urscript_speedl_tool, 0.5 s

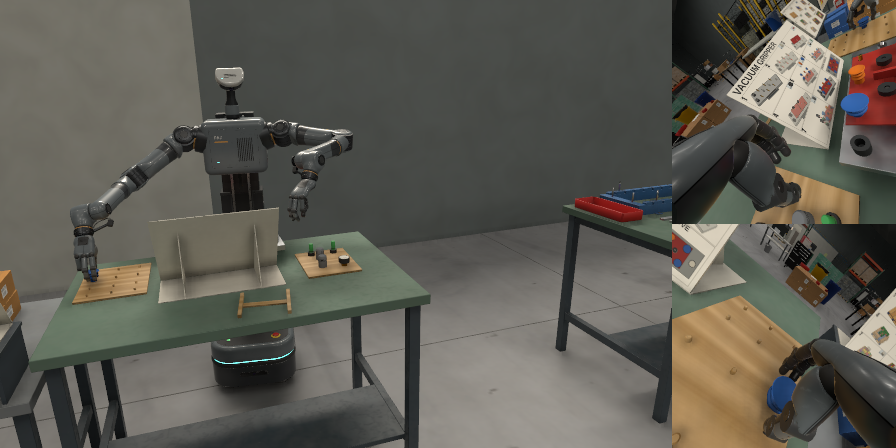R -894 653 1648, 1 100 -2, 29 -2 -96, 60, tips 16 8 124, 27 85 125, 6 85 125, -13 40 67. L -157 509 1809, 0 100 -1, 46 1 89, 38, tips 17 -20 124, 26 -74 125, 6 -74 125, -13 -41 66. Base. Camera 692, -1 29 96, 100 4 0

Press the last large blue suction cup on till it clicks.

speedl(in_tool([0.000, 0.000, 0.003, 0.01, 0.00, 0.00]), a=5) # right
rq_move(136) # right
set_thumb([0.000, 0.020, 0.000]) # right
set_index([-0.002, -0.020, 0.000]) # right
set_middle([0.000, -0.020, 0.000]) # right
set_ring([0.000, 0.000, 0.000]) # right
speedl(in_tool([0.000, 0.000, 0.000, 0.00, 0.00, 0.00]), a=5) # left
rq_move(154) # left
set_thumb([0.000, 0.000, 0.000]) # left
set_index([0.000, 0.000, 0.000]) # left
set_middle([0.000, 0.000, 0.000]) # left
set_ring([0.000, 0.000, 0.000]) # left
set_base([0.000, 0.000, 0.000])
